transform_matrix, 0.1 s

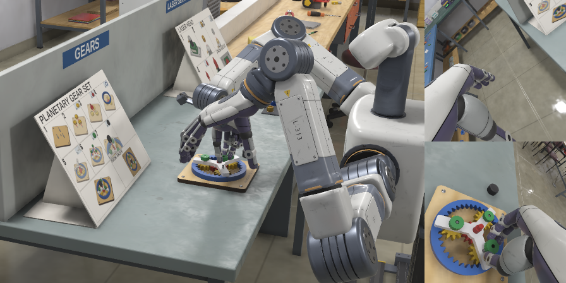R 470 -166 74, 0 0 -100, -31 -95 0, 17, tips 15 31 124, 24 63 125, 6 63 125, -10 43 55, -22 41 51. L 322 457 339, 0 0 -100, -100 0 0, 96, tips 15 12 123, 21 -106 124, 4 -106 125, -13 -107 122, -28 -104 102. Camera 42 1581 828, 24 -90 -37, -96 -27 5
right matrix: 0.952 -0.307 0.003 0.470 -0.307 -0.952 -0.003 -0.166 0.004 0.002 -1.000 0.074; gripper: 0.017; thumb: 0.015 0.031 0.124; index: 0.024 0.063 0.125; middle: 0.006 0.063 0.125; ring: -0.010 0.043 0.055; little: -0.022 0.041 0.051
left matrix: 0.001 -1.000 0.000 0.322 -1.000 -0.001 -0.001 0.457 0.001 0.000 -1.000 0.339; gripper: 0.096; thumb: 0.015 0.012 0.123; index: 0.021 -0.106 0.124; middle: 0.004 -0.106 0.125; ring: -0.013 -0.107 0.122; little: -0.028 -0.104 0.102

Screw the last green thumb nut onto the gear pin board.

right matrix: 0.952 -0.305 -0.001 0.469 -0.305 -0.952 -0.003 -0.165 0.000 0.003 -1.000 0.074; gripper: 0.002; thumb: 0.018 0.047 0.119; index: 0.023 0.054 0.123; middle: 0.005 0.055 0.122; ring: -0.010 0.044 0.055; little: -0.021 0.042 0.052
left matrix: 0.001 -1.000 -0.001 0.322 -1.000 -0.001 -0.001 0.458 0.001 0.001 -1.000 0.339
